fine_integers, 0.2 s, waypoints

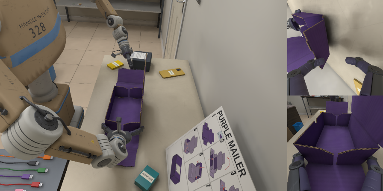R 387 -134 31, 2 88 -47, 100 -3 0, 126, tips 0 -84 141, 0 86 140. L 406 228 73, 38 -70 -61, 3 67 -74, 49, tips 0 33 131, 0 -33 131. Base. Camera 450 -689 702, 2 75 -66, 100 2 6
38671,-13421,3097,-15840,-15463,-9507,12610,0,-8405,14064,0,8590,13968,40616,22775,7309,-1842,25292,-11364,4947,0,3317,13096,0,-3289,13124,0,0,0

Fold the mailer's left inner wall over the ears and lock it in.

38652,-13468,3099,-15792,-15584,-9647,12610,0,-7961,14293,0,7896,14310,40395,17890,6383,-1993,25454,-10839,4974,0,3306,13142,0,-3208,13244,26,-62,3
